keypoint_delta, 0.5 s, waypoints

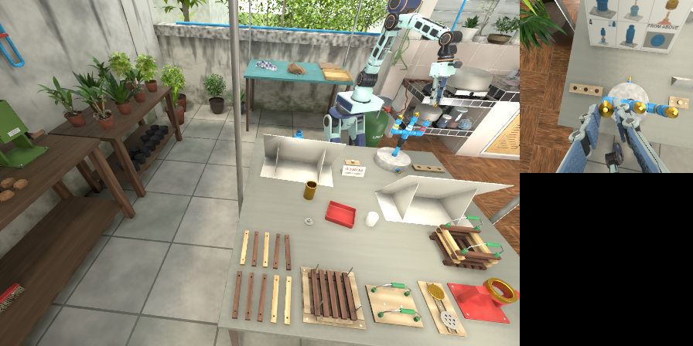R 940 444 1103, 11 94 -31, -96 1 -30, 24. Base. Camera 864, 2 67 74, 100 -4 0

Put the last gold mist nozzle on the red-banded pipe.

R509523495497498490505498493
